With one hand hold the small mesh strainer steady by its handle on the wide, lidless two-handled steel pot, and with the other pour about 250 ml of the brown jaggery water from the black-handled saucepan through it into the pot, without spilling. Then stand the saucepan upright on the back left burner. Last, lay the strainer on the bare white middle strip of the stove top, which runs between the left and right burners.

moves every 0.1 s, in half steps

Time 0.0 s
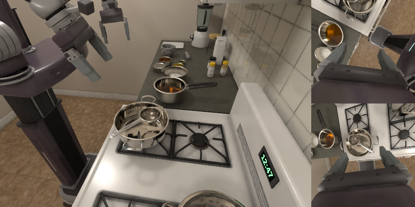C538 R460553360546589507488514402094e383457372 L452562449511597476401508488094e397457467

hold
R498504501 L498504501
R498518501e500518500 L498518501e500518500
R500534500e500536500 L500534500e500536500
R500546500e502544499 L500546500e502544499
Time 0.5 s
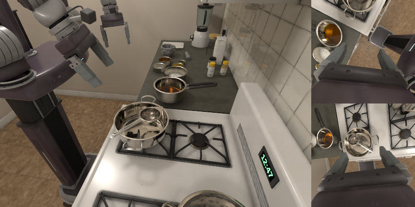C538 R460557360545589507488514402094e383461372 L452566449511597476401508488094e397461467

R500548500e505544497 L500550500e506544499
R500546500e502542499 L500546500e503542501
R498542501e500542500 L498540501e500542500
R498534501e496540502 L497534499e494540501
R497520499e490534503 L497520499e489532501
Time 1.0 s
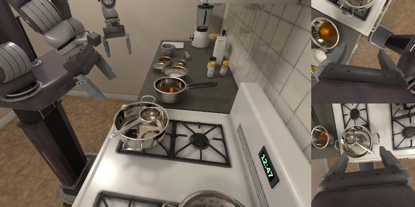C538 R460570360545589507488514402094e384473372 L452578449511597476401508488094e398473467

Le491516500
hold
hold
hold
hold
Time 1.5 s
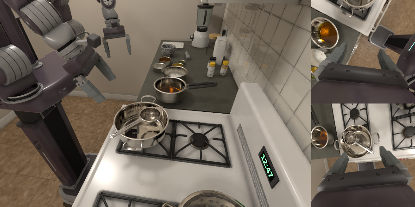C538 R460570360545589507488514402094e382475372 L452579449511597476401508488094e396475467

R501506502499496498462 L513506499497496499460
R501514502500492496500 L530512500494490497460
R504524503501486493500 L552522499490480494460
R505532502500480491500 L571530497489474492460
R505538502499476489500e533512484 L584534495486470492460
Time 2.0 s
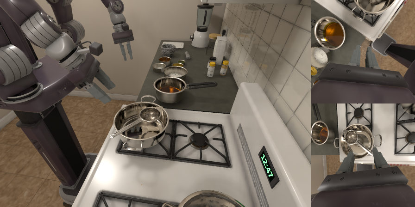C538 R461576361549587512499514401056e386477371 L463584448517594472404510475019e408477466

R505540502498474488500 L589536496485468490487
R505540502498474488500 L590536498484466488500
R504540503498474488500 L588536497484466488500
R504540503498476488500 L586534498484468488500
R504538503498476488500e543520470 L587534500483468489500
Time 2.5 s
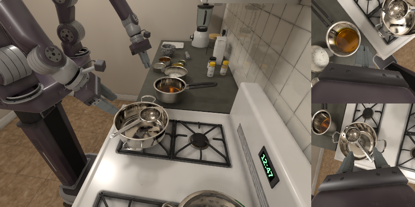C538 R463588361554581524526511404056e395483365 L489595447536587467419511443003e427487467

R502540504498474488500 L589534499483466489500
R504542503498474488500 L590534498484466488500
R504540503498474488500 L589532499484466488500
R499540503499474489500 L587532500484466488500
R499540503497476490500 L587532500484466488500
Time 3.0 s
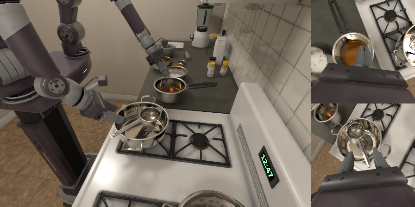C538 R464600362555575537549506413056e406492356 L514606447553579469442507419003e441503466

R501540502496476489500 L587532500484468488500
R500538504499476489500 L585530501484468488500
R499534503500478491500 L576528501485470490500
R498526501498484492500 L557520500489478492500
R498516501499490494500 L537510500493484492500
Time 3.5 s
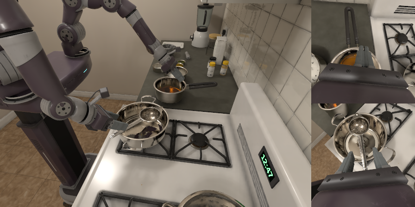C538 R465609363553571546565501424056e414502349 L533614447565571474463501407003e450520465

R496506502 L516502500497492495500
hold
hold
hold
hold
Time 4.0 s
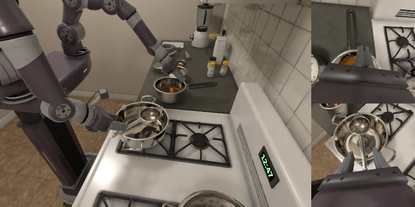C538 R464610363553571547566500425056e414503348 L535615447568570476466500406003e450522464

hold
hold
L496496502
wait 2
R498498501
hold
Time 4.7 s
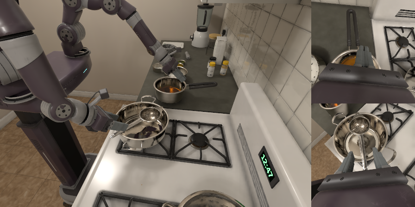C538 R464610363553571547566500425056e414503348 L535614447568570476466500406003e450522464

L505500497
L518502492
L537508484
R498498501 L558514477
L567520472
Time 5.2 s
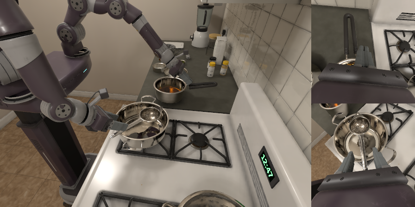C538 R464610363553571547566500425056e414503348 L543617444567570476466500406003e456526462

L567524472
L556528481499498498500
L538532498
L523528521500496500500
L519520547501492502500
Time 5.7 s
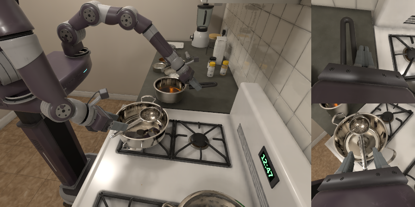C538 R464610363553571547566500425056e414503348 L557625442567570477467500406003e467537460

L519510567502490504500
L519504581500490504500
L516496587500490504500
L505496593503490505500
L494496592503490505500
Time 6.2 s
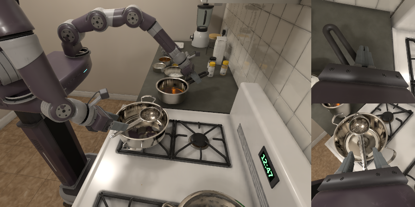C538 R464610363553571547566500425056e414503348 L561626465566574484477500403003e471537470

L482496588501490506500
L470496583501492506500
L457496576503494505500
L445500569503496505500
L435500561501500506500
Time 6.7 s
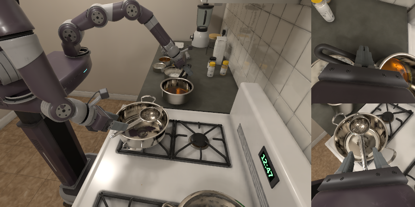C538 R464610363553571547566500425056e414503348 L551625486563577489482500402003e468531481

L426502552501502506500
L423502542502504504500
L418502534501506502500
L415500524501508502500
L414502511501510502500
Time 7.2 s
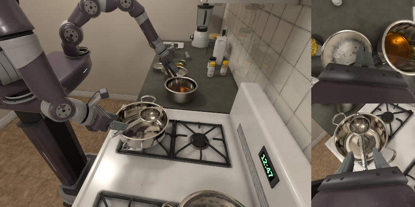C538 R464610363553571547566500425056e414503348 L530625495560579486477501403003e459523490

L414502497500512500500
L413502486500516500500
L414502477499520503500
L416504464499522503500
L422504454500526500500
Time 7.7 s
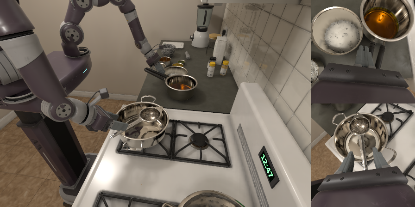C538 R464610363553571547566500425056e414503348 L507626489557579476461500408003e449517492

L429500446500530500500
L436500442501532502500
Re498500501 L450488447500528500500e495480491
L466472459498520501500
L485460472498508501540
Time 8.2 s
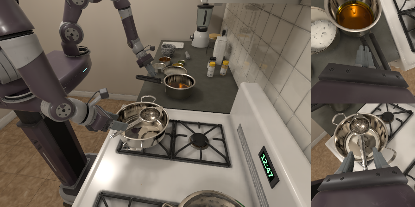C538 R464610363553571547566500425056e414503348 L494623477550579465442500419003e445512490

L504458477497494499540
L518466474499480498540
L527480462499470498540
L530490454499466498540
L530494454499468498512
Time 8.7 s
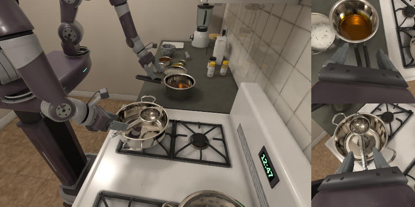C538 R464610363553571547566500425056e414503348 L499617469557578475459500409083e442506478

L523494462499472498500
L513496474499480498500
L507498487499488498500
L503498496
hold
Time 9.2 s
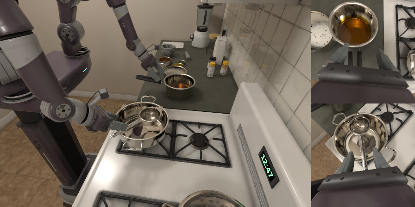C538 R464610363553571547566500425056e414503348 L503616463561578484474500403084e441507470

hold
R501502502 L498498505500494500500
R503506505 L501500511498488501500
R505514509 L503504519500480500500
R509518511 L505512525500476500500
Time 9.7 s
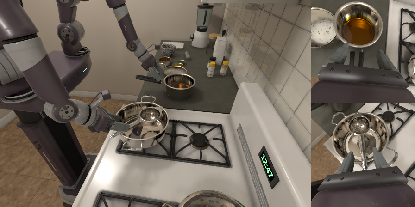C538 R466612364553571547566500425056e415505348 L504617465562578491485500401084e441508470

R511520512 L501526522500480500500
R512522514500502500500 L497540515500486500500
R507520512 L493548508
R502516508 L495548503
R505514504 L504538500
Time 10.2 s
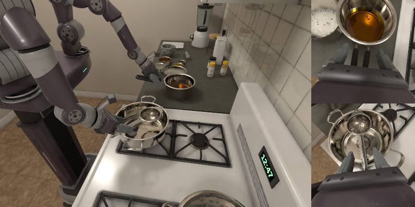C538 R468618367554571546565500424056e420510349 L504629468562578496494500400084e433523469

R504514503 L515524499
R501512502 L521510497
R498508501 L521500497
R496506502e504504498 L515498499e495516498
L507498501e492514498
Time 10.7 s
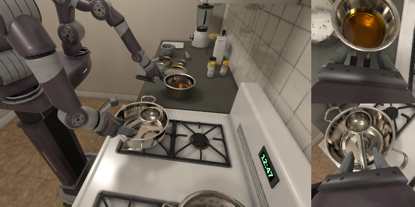C538 R469621367553571546565500424056e421513349 L510632468562578496493500400084e435529469

R498500501 L503496501e501502497
hold
hold
R498498501500500500460 L500498500499498498460
R497498499500500500460 L498498501499498498460
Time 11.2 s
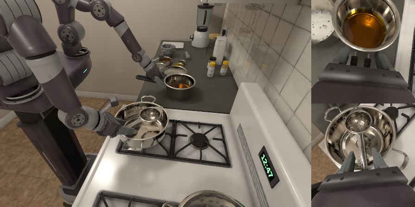C538 R469621368553571546565500424051e422513349 L510632468562578496494500400073e435529469

R497498499500500500460 L500496500502500499460
R498498501500500500480 L500496500500500500490
L500494500500500500490
L500490500501500497490
L499486498
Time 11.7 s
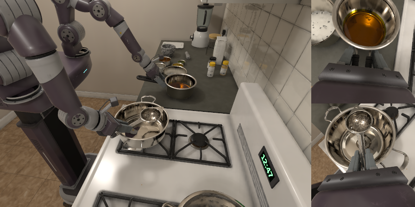C538 R469621368553571546565500424019e422513349 L510632468563578496494500400054e434529468

L496478497
L493470495498502496500
L493460492499502489500
L497454495499500485500
L499454494499500485500
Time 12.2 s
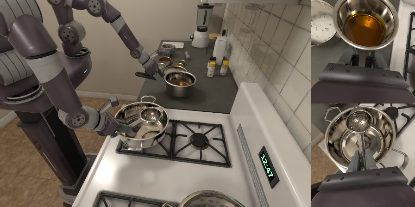C538 R469621368553571546565500424019e422513349 L509625466564577496494500400054e431525468

L497462495498502488500
L498464496
L501468497499500489500
hold
hold
